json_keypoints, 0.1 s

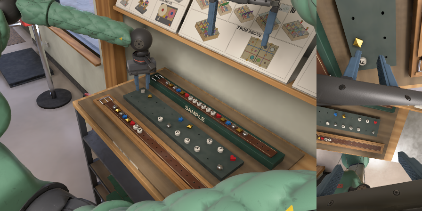R 509 -389 460, 0 0 -100, 0 -100 0, 110. L 731 2 77, 0 -1 -100, -69 72 0, 33. Camera -80 -501 683, 71 37 -59, 47 -88 1
{"right": {"points": [509.4, -388.7, 579.7, 509.2, -323.6, 459.8, 509.2, -453.6, 459.6]}, "left": {"points": [730.9, 2.4, 197.4, 712.3, 20.7, 77.4, 748.8, -17.2, 77.5]}}

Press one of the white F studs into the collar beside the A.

{"right": {"points": [509.4, -388.9, 579.8, 509.2, -323.8, 459.8, 509.2, -453.8, 459.8]}, "left": {"points": [752.8, 14.4, 188.9, 736.4, 34.4, 68.8, 770.1, -6.0, 69.0]}}
